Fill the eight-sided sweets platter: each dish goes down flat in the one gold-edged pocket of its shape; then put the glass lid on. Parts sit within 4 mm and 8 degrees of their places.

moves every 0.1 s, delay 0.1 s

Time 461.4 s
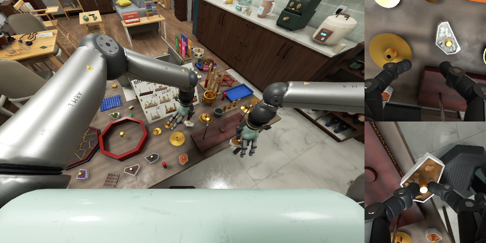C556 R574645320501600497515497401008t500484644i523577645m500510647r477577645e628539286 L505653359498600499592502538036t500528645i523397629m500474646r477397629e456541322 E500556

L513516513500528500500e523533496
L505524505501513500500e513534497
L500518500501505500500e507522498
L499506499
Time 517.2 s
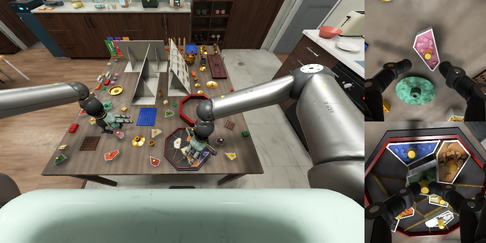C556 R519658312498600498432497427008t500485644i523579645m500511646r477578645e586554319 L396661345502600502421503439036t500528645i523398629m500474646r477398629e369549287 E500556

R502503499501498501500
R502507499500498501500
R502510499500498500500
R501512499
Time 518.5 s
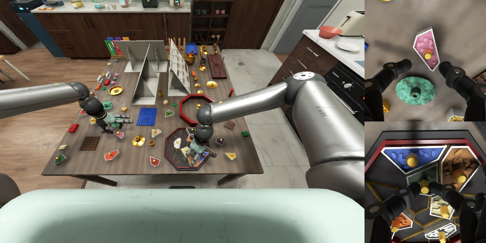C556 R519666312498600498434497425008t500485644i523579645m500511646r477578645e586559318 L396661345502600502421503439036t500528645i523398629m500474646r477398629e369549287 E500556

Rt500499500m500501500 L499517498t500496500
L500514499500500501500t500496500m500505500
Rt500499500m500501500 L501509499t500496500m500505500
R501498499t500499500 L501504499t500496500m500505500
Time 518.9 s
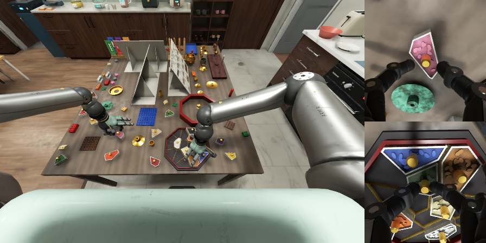C556 R519666313498600498434497425012t500484645i523579645m500513647r477578645e586560318 L396668345502600501421502439028t500524645i523398629m500479646r477398629e370552288 E500556

R501489499t500495500m500504500 L501501498t500496500m500505500
R502478499500498500500t500490500i500511494m500509500r500512494 Lt500496500m500505500
R513469498500489500500t500489500i500514492m500512500r500516491 L501499499t500496500m500505500
R526469498500478500500t500492500i500514492r500516491e525471492 Lt500496500m500505500
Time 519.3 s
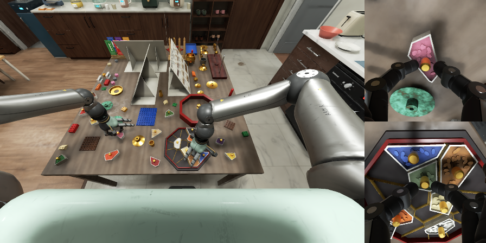C556 R520661312498600498435497424019t500480645i523581644m500516647r477580644e587557318 L396670344502600502421502439018t500520645i523398629m500484647r477398629e370553289 E500556

R539480498500467500500i500511492r500512491e534476486 Lt500496500m500505500
R547493497500460500500i500509493r500510492e540485480 Lt500496500m500505500
R551499496499457500500i500507494r500507494e541490476 Lt500499499m500504498
R550499496500455500500i500506495r500505495e540490473 L501497499t500494497i500504503m500510495r500504503
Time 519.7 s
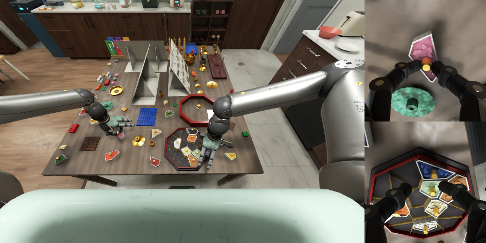C556 R535653312499600498475498403036t500472645i523596635m500526647r477597634e601547312 L396670345502600502421502439011t500517645i523398629m500488647r477398629e370553289 E500556

R550499496500454500500 L500487499t500490496i500506505m500516492r500506505
R550500496500455499500r500502499 L500473499t500489495i500506505m500516492r500506505
R549502496500456499500i500501499e537505464 L501456499t500489496i500506505m500516493r500506505
R546507496500458500500 L505447498500503500500i500506505r500506505
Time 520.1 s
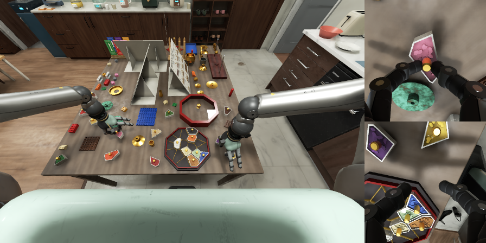C556 R557652311500600497541497409036t500472645i523602630m500526647r477602629e618543299 L396664345502600502421502439009t500516644i523402633m500490646r477402633e369550287 E500556

R532518497500472500500 L523457497500516500500i500507505r500507505e502480502
R515525499500487499500e506522492 L542474497499530500500i500507504r500507504e511484515
R504518501 L553489499499538501500i500507504r500507504e519489526
R501506500 L556498498499541501500i500507504r500507504e524494530
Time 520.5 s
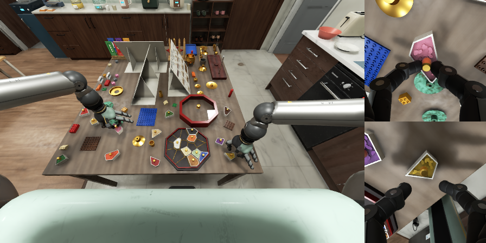C556 R570660311502600498575497434036t500472645i523603629m500526647r477603629e628550289 L405647345502600502409503459009t500516644i523410639m500489646r477410639e368543288 E500556

R499499500 L558499497500542500500i500507504r500507504e529494532
L558499495500542500500i500507504r500507504e530495531
L558498496500542500500e535494532
L558499496500541500500e540493532
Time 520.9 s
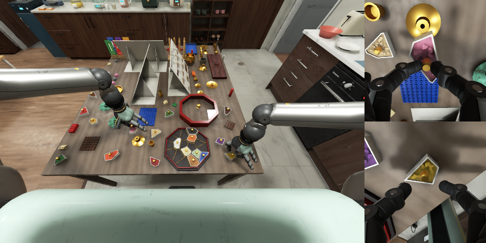C556 R570661310502600498575497434036t500472645i523603629m500526647r477603629e628551288 L430646343502600500402502520009t500516644i523418643m500489646r477418643e380540299 E500556

L558500497500541500500
L558499497500542499500
L558499496500542499500
L558499496500542500500
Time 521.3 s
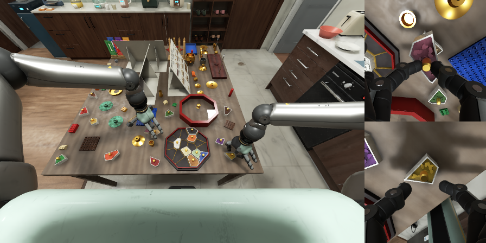C556 R570661310502600498575497434036t500472645i523603629m500526647r477603629e627551288 L455646342501600498433502574009t500516644i523420645m500489646r477420645e397537312 E500556

L557499496500541500500e556495520
L558499496500542499500e558494516
L557498497501542499500
L557498497501542500500
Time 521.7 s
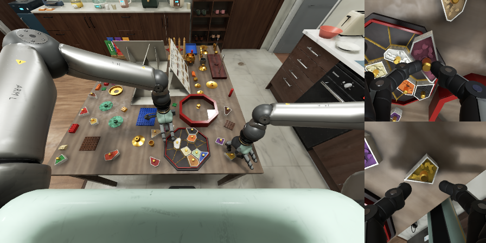C556 R570661310502600498575497434036t500472645i523603629m500526647r477603629e627552288 L480647341500600497490503599009t500516644i523420645m500489646r477420645e420535321 E500556

L556499496501541500500
L557499496500542500500
L557499496500542499500
L555501496500541499500
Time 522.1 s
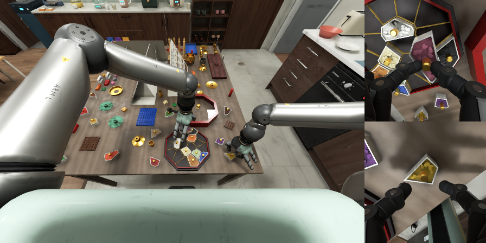C556 R570661310502600498575497434036t500472645i523603629m500526647r477603629e627552288 L505647339498600498551503586009t500516644i523420645m500489646r477420645e446534322 E500556

L550510496501537500500e553514490
L540521497501530500500e541531492
L522528498500517499500e521538497
L506527500500506499500e506537501
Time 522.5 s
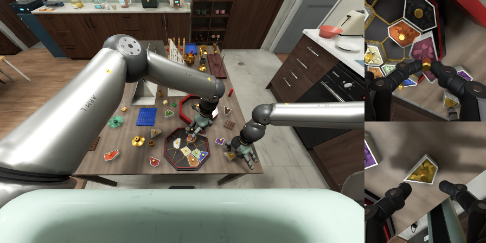C556 R570661310502600498575497434036t500472645i523603629m500526647r477603629e627551288 L527651338497600499588503547009t500516644i523420645m500489646r477420645e467539319 E500556

L498516500e501522502
Le500509500
hold
L499499498
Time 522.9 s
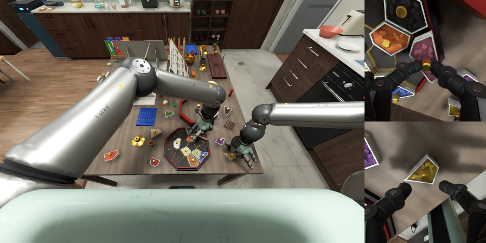C556 R570661310502600498575497434036t500472645i523603629m500526647r477603629e627551288 L529659338498600499591502542009t500516644i523420645m500489646r477420645e469549318 E500556

hold
hold
R498499499 L497499499
R497499499 L496499499
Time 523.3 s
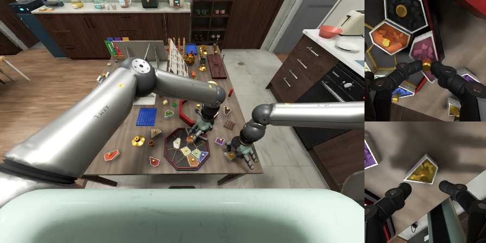C556 R570661310502600498575497434036t500472645i523603629m500526647r477603629e627552288 L529659338498600499591502542009t500516644i523420645m500489646r477420645e468549319 E500556

R497499499
hold
L499499499
hold
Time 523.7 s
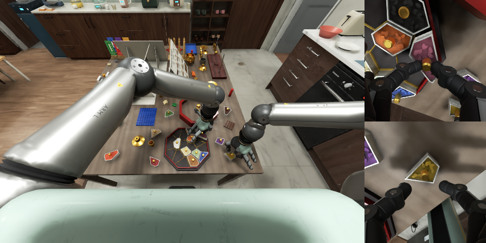C556 R569661310502600498575497434036t500472645i523603629m500526647r477603629e626552289 L528659338498600499591502542009t500516644i523420645m500489646r477420645e468549319 E500556

Li500495497r500495497
Li500493496r500493496
Li500493496r500493496
Li500493496r500493496
Li500493496r500493496
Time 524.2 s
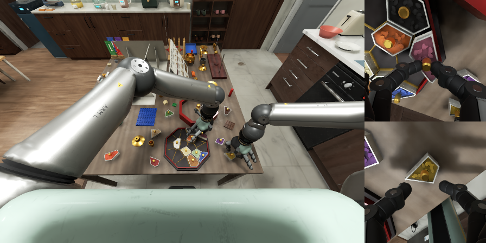C556 R569661310502600498575497434036t500472645i523603629m500526647r477603629e626552289 L528659338498600499591502542009t500516644i523414641m500489646r477414641e468549319 E500556

Li500493495r500493495
Li500493495r500493495
Li500493495r500493495
hold
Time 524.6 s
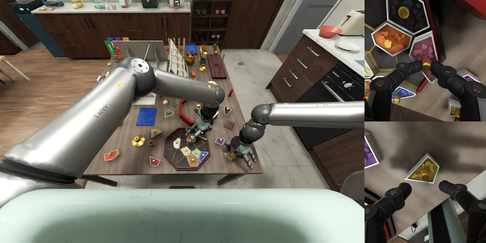C556 R569661310502600498575497434036t500472645i523603629m500526647r477603629e626552289 L528659338498600499590502542009t500516644i523406636m500489646r477406636e468549319 E500556

hold
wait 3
L500498498
hold
L499499499
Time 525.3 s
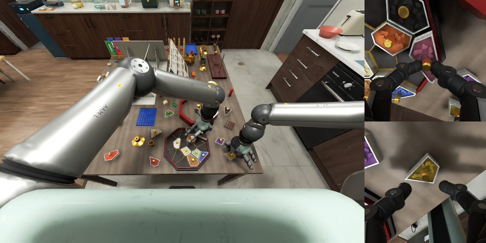C556 R569661310502600498575497434036t500472645i523603629m500526647r477603629e626552289 L528659338498600499591502542009t500516644i523402633m500489646r477402633e468549319 E500556

hold
hold
L499502499499499502500
L500505498498498503500e511512495
L501508498499499502500e509515496
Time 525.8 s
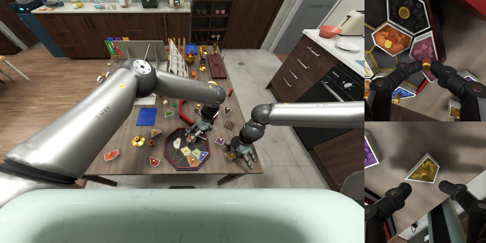C556 R569661310502600498575497434036t500472645i523603629m500526647r477603629e627552289 L528660338496600498590504543009t500516644i523402633m500489646r477402633e469550319 E500556

L499511498e505514498
L498512499e505512498
L498510499e504509498
L499506499e503507498
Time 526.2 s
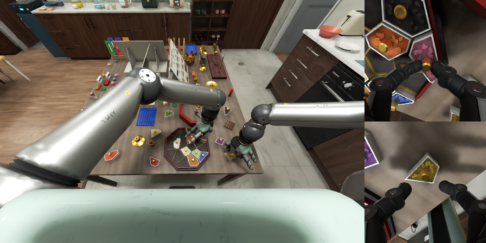C556 R569661310502600498575497434036t500472645i523603629m500526647r477603629e626552289 L528665338495600497590506544009t500516644i523402633m500489646r477402633e471555318 E500556

L499503499
L499501499
hold
hold
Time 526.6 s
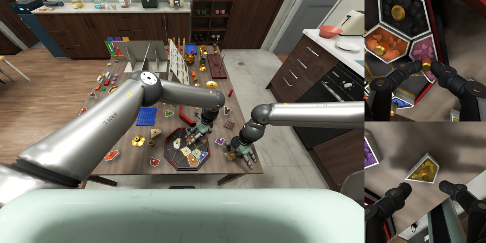C556 R569661310502600498575497434036t500472645i523603629m500526647r477603629e626552289 L528667338495600497590506544009t500516644i523402633m500489646r477402633e471557317 E500556

hold
R500505500501500500500t500504500m500496500 L499500499t500495498i500498498m500508497r500498498
R501512500t500505500m500495500 Lt500501500i500499500m500501500r500499500
R501514499t500505500m500495500 Lm500499500
R500513499t500505500m500495500 Lt500501500i500501501r500501501
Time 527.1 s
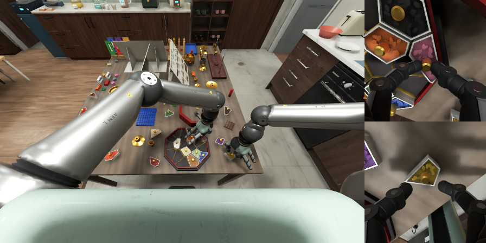C556 R570664310502600498575498434032t500474645i523603629m500524647r477603629e626553289 L528667338495600497590505544010t500516644i523401632m500489646r477401632e471557317 E500556

R499510500t500505500m500495500 Lt500501500m500499500
R499505499t500505500m500495500 L499498498t500501500
R499501499t500505500m500494500 L499488498t500505500m500495500
Rt500505500m500494500 L496476498t500510500i500498498m500489500r500498498
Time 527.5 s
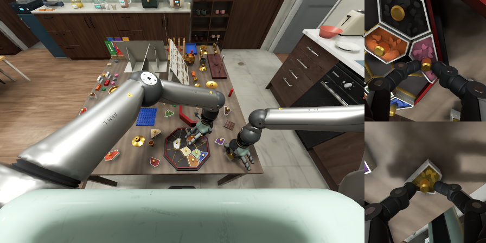C556 R570669310502600498575497434021t500480645i523603629m500518647r477603629e625555290 L528667338495600497590505544013t500518644i523402633m500487647r477402633e471557317 E500556

Rt500505500m500494500 L484467496500499500500t500511501i500497497m500488500r500497497
R499499499t500505500m500494500 L470465493t500508501i500496497r500496497
Rt500501500m500497500 L452477490500499500500t500503500i500497497m500495500r500497497
Rt500504498i500499501m500493497r500499501 L440491487500498500500t500501500i500498498r500498498
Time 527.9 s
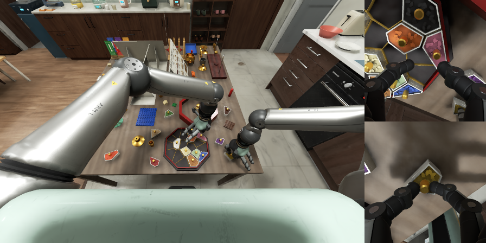C556 R570669310502600498575498434011t500484645i523603629m500513647r477603629e625556290 L522655337495600498589505545033t500527645i523400631m500476647r477400631e461548321 E500556

Rt500508496i500495505m500486493r500496504 L435499486500498500500
R499497499t500512495i500494505m500481491r500494505 L434500486500498500500
R500486499i500494505m500483492r500493506 L435500485499498500500e440493496
R499472499i500492506m500483492r500492506 L436499485499498500500e442492491
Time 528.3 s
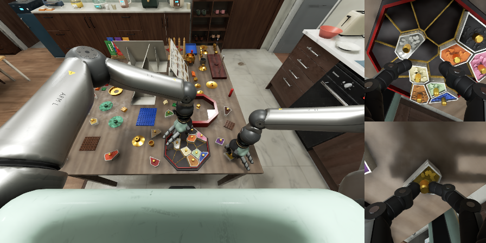C556 R570669310502600498575497434009t500485645i523599632m500511646r477599632e626555289 L495653331496600498588505547036t500528645i523398629m500474647r477398629e434545324 E500556

R498455499500502500500i500495504r500494504 L434499485500498500500e439494486
R495447501500506500500i500496503r500495503 L434500485500498500500e439497481
R487460506500521500500r500495503 L434500486500498500500e441496476
R478482509500536500500r500494504 L434500486500497500500e441495470
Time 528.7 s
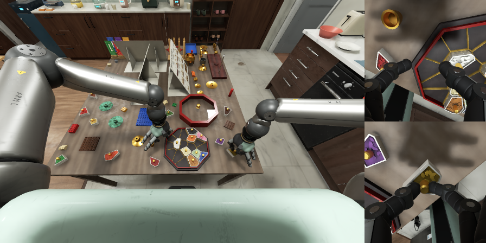C556 R569652311501600499572498431008t500485645i523590640m500511646r477590639e629547286 L467653325497600498587504550036t500528645i523398629m500474647r477398629e407542318 E500556

R474495511500542500500r500493504 L435500487e444496465
R472499512500544500500 L435500486500498500500e442504457
R472499511500544500500 L435500485500498500500e444511450
R473499510500544500500 L435499485500498500500
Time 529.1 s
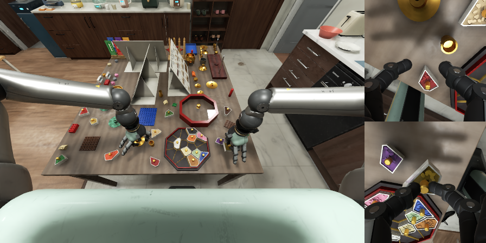C556 R559647315500600498522498402008t500485645i523589640m500511646r477583643e622546295 L439653320497600498585503553036t500528645i523398629m500474647r477398629e382542302 E500556

R474499510500544500500r500498501 L434499484500497500500
R474499511501544500500e478503519 L436499485e461511438
R474500511501544500500 L436503486500498500500
R474500511500544500500e475494519 L440508487500498500500
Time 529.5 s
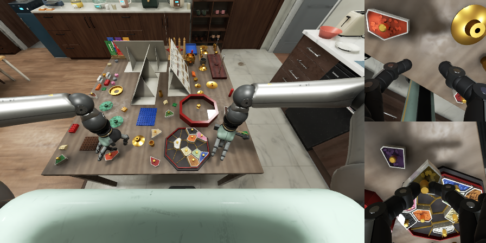C556 R548647321499600498458498409008t500485645i523589640m500511646r477581644e613547304 L412653314498600498583502555036t500528645i523398629m500474647r477398629e362546276 E500556

R475499511500544501500e474492517 L461517491
R475499512501543501500 L483524496500499501500e499510494
R476500511500544501500 L496517499
R476501510500543500500e475501514
